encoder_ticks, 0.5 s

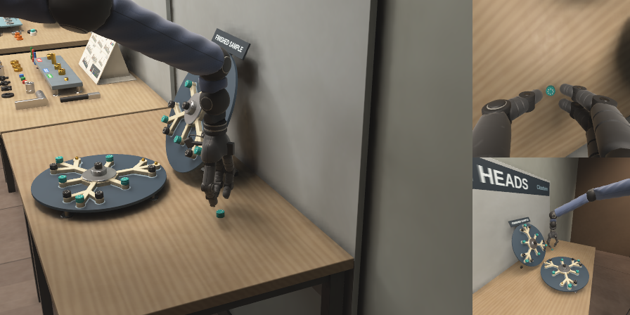R joints 75 76 -103 79 -62 1 78, 612 -797 64, 0 1 -100, 96 27 0, 30, tips 0 -28 177, 15 25 178, -15 25 178. Torso joints 897. Base. Camera -595 -1781 822, 73 56 -39, 60 -80 -2
2896,2914,877,2948,1347,2064,2936,30,0,-28,177,15,25,178,-15,25,178,897,0,0,2048

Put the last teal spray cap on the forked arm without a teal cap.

2891,2909,847,2933,1396,2075,2932,30,0,-27,177,15,25,178,-15,26,178,894,0,0,2048
